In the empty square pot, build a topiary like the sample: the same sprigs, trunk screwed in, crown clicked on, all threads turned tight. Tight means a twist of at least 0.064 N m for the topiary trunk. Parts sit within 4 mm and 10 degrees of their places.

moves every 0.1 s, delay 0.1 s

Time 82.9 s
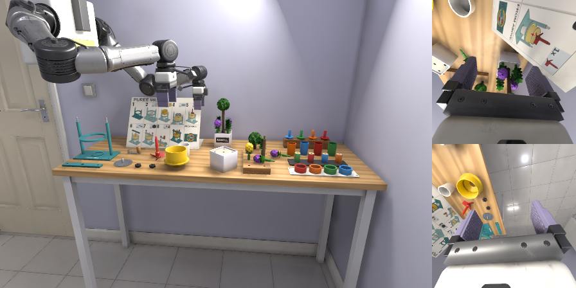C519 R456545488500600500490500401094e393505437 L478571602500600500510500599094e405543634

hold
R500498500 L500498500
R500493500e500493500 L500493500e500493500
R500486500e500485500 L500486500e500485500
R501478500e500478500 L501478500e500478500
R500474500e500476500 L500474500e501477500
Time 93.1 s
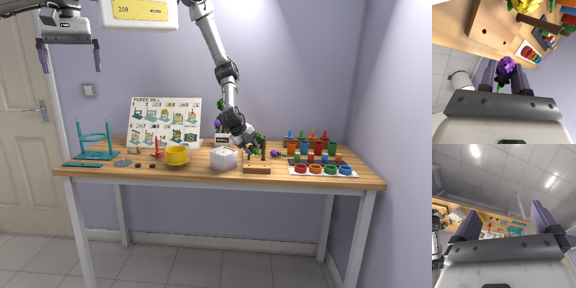C519 R419511405500600500409500459094e343472435 L538597507560577520576437516031e514525571

L479484478519532487500
L479485479519531486500
L478485483519531486500
L477485487520531486500
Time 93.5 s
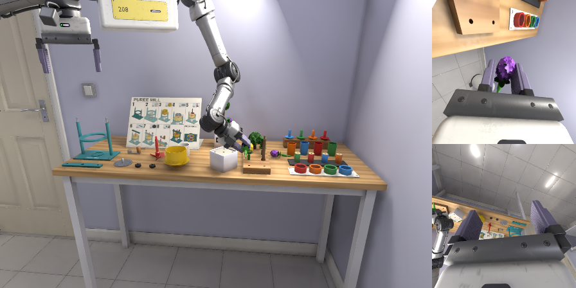C519 R418511405500600500409500459094e343472435 L529591499580559506558425467031e514525565

L477485493520531485500
L477486496519531484500
L477487501518531483500
L477489507518531482500
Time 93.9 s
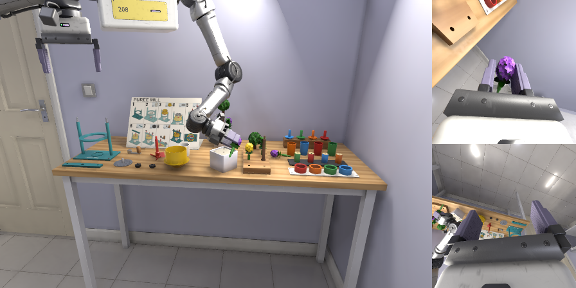C519 R418511405500600500409500459094e343472435 L519585497590540481517430430031e516524565

L477490512517531481500e513493507
L478491516516530480500e515492508
L479491521514529480500
L480493525513529479500
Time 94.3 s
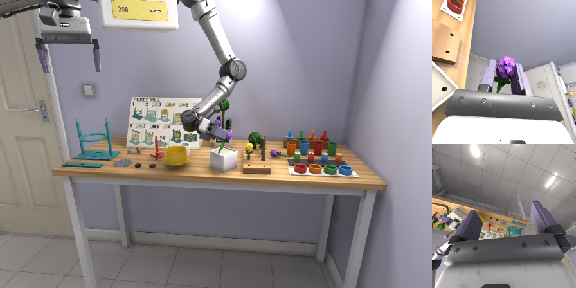C519 R418511405500600500409500459094e343472435 L510581504584522450466450420031e522521568

L480496529512529479500
L482498530510529478500
L483500533508528478500
L485502535506527479500
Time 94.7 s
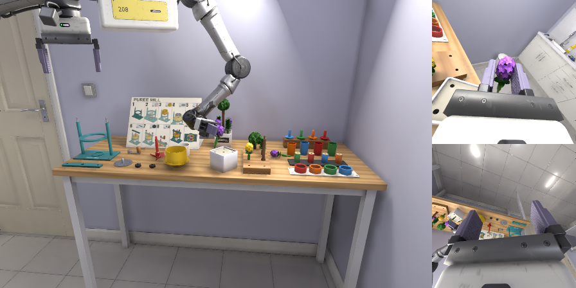C519 R418511405500600500409500459094e343472435 L503580517562508422425478438031e527517574

L487506533504522483500e505495508
L491510528502517487500
L494513516501510492500
L497514508
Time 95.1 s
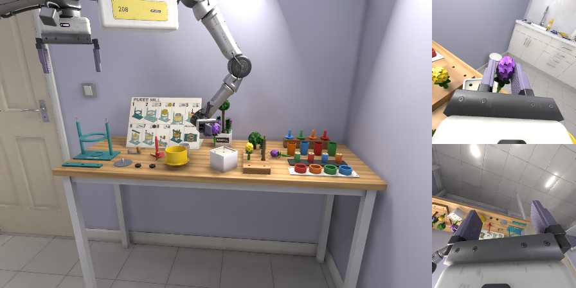C519 R418511405500600500409500459094e343472435 L500583528541500409409496459031e528516577

L499512502
L500508500
hold
L500501500
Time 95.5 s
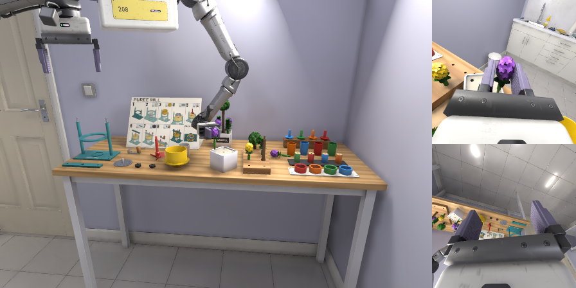C519 R418511405500600500409500459094e343472435 L499587529540500409409497460031e525518577

hold
hold
L500503500499500501500
L501507501
L500510501
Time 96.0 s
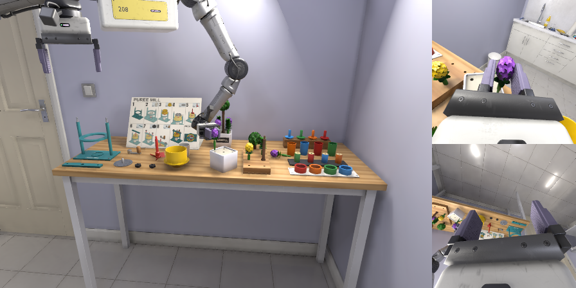C519 R418511405500600500409500459094e343472435 L499588529540500409409495460031e524519577

L500512501
L500513500
L500513500500500500515
L500509500
